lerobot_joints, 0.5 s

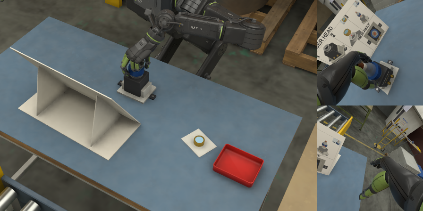R joints 120 28 -78 65 -99 95 -144, 580 -178 1192, 0 0 -100, 100 0 0, 96, tips 15 -12 123, 21 106 124, 4 106 125, -13 107 122, -28 104 102. L joints 138 75 -120 133 87 -65 40, 390 244 978, 0 0 -100, -94 33 0, 63, tips 15 -8 124, 23 -86 125, 6 -86 125, -10 -41 66, -21 -39 59. Torso joints 319. Base. Camera 1202 1122 2069, -50 -46 -73, -70 71 2
{"right_j1.pos": 119.6, "right_j2.pos": 28.1, "right_j3.pos": -78.3, "right_j4.pos": 65.3, "right_j5.pos": -99.4, "right_j6.pos": 94.6, "right_j7.pos": -143.7, "right_grip.pos": 100, "right_thumb_x.pos": 14.9, "right_thumb_y.pos": -12.0, "right_thumb_z.pos": 123.1, "right_index_x.pos": 21.1, "right_index_y.pos": 105.6, "right_index_z.pos": 124.2, "right_middle_x.pos": 3.9, "right_middle_y.pos": 106.3, "right_middle_z.pos": 125.3, "right_ring_x.pos": -12.5, "right_ring_y.pos": 106.7, "right_ring_z.pos": 121.6, "right_little_x.pos": -28.2, "right_little_y.pos": 104.3, "right_little_z.pos": 102.2, "left_j1.pos": 138.1, "left_j2.pos": 74.7, "left_j3.pos": -120.1, "left_j4.pos": 132.6, "left_j5.pos": 86.6, "left_j6.pos": -65.2, "left_j7.pos": 40.4, "left_grip.pos": 66, "left_thumb_x.pos": 15.0, "left_thumb_y.pos": -7.5, "left_thumb_z.pos": 124.5, "left_index_x.pos": 23.4, "left_index_y.pos": -86.2, "left_index_z.pos": 125.5, "left_middle_x.pos": 6.1, "left_middle_y.pos": -85.7, "left_middle_z.pos": 125.5, "left_ring_x.pos": -9.9, "left_ring_y.pos": -40.6, "left_ring_z.pos": 66.0, "left_little_x.pos": -21.4, "left_little_y.pos": -38.9, "left_little_z.pos": 59.3, "t1.pos": 318.7, "forward.pos": 0.0, "left.pos": 0.0, "turn_left.pos": 0.0}

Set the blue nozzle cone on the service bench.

{"right_j1.pos": 119.4, "right_j2.pos": 28.2, "right_j3.pos": -78.4, "right_j4.pos": 65.5, "right_j5.pos": -99.4, "right_j6.pos": 94.5, "right_j7.pos": -143.6, "right_grip.pos": 100, "right_thumb_x.pos": 14.9, "right_thumb_y.pos": -12.0, "right_thumb_z.pos": 123.1, "right_index_x.pos": 21.1, "right_index_y.pos": 105.6, "right_index_z.pos": 124.3, "right_middle_x.pos": 3.9, "right_middle_y.pos": 106.3, "right_middle_z.pos": 125.3, "right_ring_x.pos": -12.6, "right_ring_y.pos": 106.7, "right_ring_z.pos": 121.6, "right_little_x.pos": -28.2, "right_little_y.pos": 104.3, "right_little_z.pos": 102.2, "left_j1.pos": 121.2, "left_j2.pos": 73.0, "left_j3.pos": -107.7, "left_j4.pos": 113.6, "left_j5.pos": 123.0, "left_j6.pos": -66.2, "left_j7.pos": -34.5, "left_grip.pos": 66, "left_thumb_x.pos": 15.1, "left_thumb_y.pos": -7.6, "left_thumb_z.pos": 124.5, "left_index_x.pos": 23.4, "left_index_y.pos": -86.3, "left_index_z.pos": 125.5, "left_middle_x.pos": 6.1, "left_middle_y.pos": -85.8, "left_middle_z.pos": 125.5, "left_ring_x.pos": -9.9, "left_ring_y.pos": -40.6, "left_ring_z.pos": 66.0, "left_little_x.pos": -20.7, "left_little_y.pos": -39.1, "left_little_z.pos": 58.9, "t1.pos": 320.1, "forward.pos": -0.1, "left.pos": -0.2, "turn_left.pos": 0.0}
